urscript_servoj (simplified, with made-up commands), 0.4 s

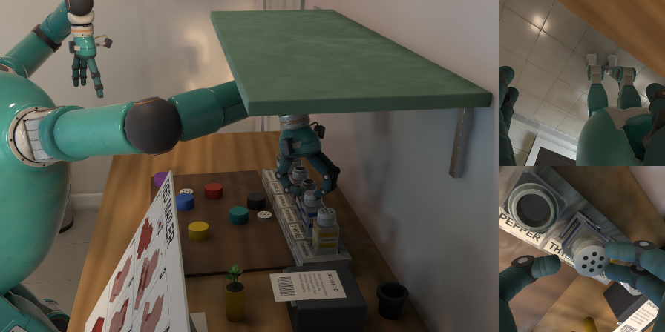R joints 115 108 -87 91 -90 91 -96, 458 -585 114, 7 -26 -96, 24 -93 27, 39, tips 0 -28 129, 12 28 130, -12 28 130. L joints 107 74 -34 130 -55 114 1, 321 197 195, 0 1 -100, 0 -100 -1, 126, tips 0 75 145, 12 -74 147, -12 -74 147. Torso joints 403. Base. Camera -250 -1317 617, 55 73 -40, 80 -60 0
right: servoj([2.0022, 1.8846, -1.5155, 1.5925, -1.5674, 1.5848, -1.6832])
right: rq_move(176)
right: set_thumb([0.000, -0.028, 0.129])
right: set_index([0.012, 0.028, 0.130])
right: set_middle([-0.012, 0.028, 0.130])
left: servoj([1.8678, 1.2968, -0.5913, 2.2670, -0.9533, 1.9858, 0.0165])
left: rq_move(0)
left: set_thumb([0.000, 0.075, 0.145])
left: set_index([0.012, -0.074, 0.147])
left: set_middle([-0.012, -0.074, 0.147])
set_torso([0.403])
set_base([0.000, 0.000, 0.0000])

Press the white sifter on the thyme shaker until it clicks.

right: servoj([1.9690, 1.8771, -1.5350, 1.5950, -1.5591, 1.5421, -1.6767])
right: rq_move(180)
right: set_index([0.012, 0.026, 0.130])
right: set_middle([-0.012, 0.026, 0.131])
left: servoj([1.8701, 1.2935, -0.5932, 2.2641, -0.9548, 1.9874, 0.0171])
set_base([0.000, 0.000, 0.0001])
